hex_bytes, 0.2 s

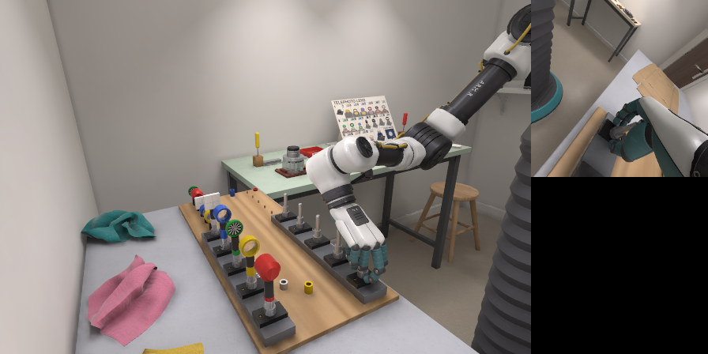R 186 397 530, -1 100 0, 50 0 -87, 27, tips 15 26 125, 24 67 125, 6 68 126, -10 41 66, -21 39 60. Base. Camera 459, -1 34 94, 100 4 0

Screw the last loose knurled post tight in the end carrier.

7FB8078027EE7FC430B80800800800800800800800800800800800800800800800800800800
